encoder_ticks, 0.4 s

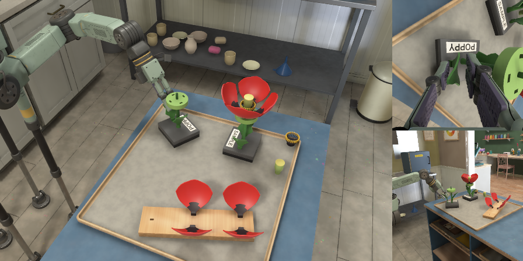R joints -99 95 73 115 84 67 -82, 691 260 96, 58 -9 -81, 72 -42 56, 26. Torso joints 609. Base. Camera 1169 -475 816, -33 64 -70, 89 46 0
927,3129,2884,3354,3006,2814,1113,26,609,0,0,2048

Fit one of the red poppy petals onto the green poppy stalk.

871,3208,2800,3462,2996,2851,1008,26,609,0,0,2048
